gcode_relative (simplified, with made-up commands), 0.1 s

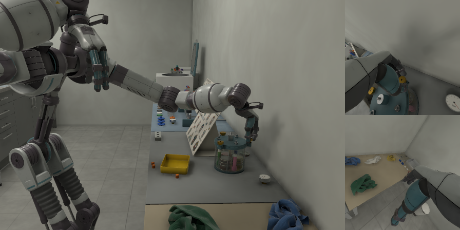R 461 -388 1297, -1 0 -100, 75 -67 -1, 119, tips 21 -14 152, 30 130 154, 6 130 155. L 893 260 967, 2 -1 -100, -26 -97 1, 24, tips 22 -36 153, 34 -80 154, 9 -81 154. Base. Camera 953 -1176 1417, -29 93 -24, 95 30 1

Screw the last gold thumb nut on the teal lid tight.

T2 G91 G1 X0.0 Y0.0 Z0.0 A-0.1 B0.1 C-5.9 S3.5
T2 M100 (thumb) 0.2 -4.0 -1.5
T2 M100 (index) -0.2 1.5 -1.0
T2 M100 (middle) 0.0 1.6 -1.0
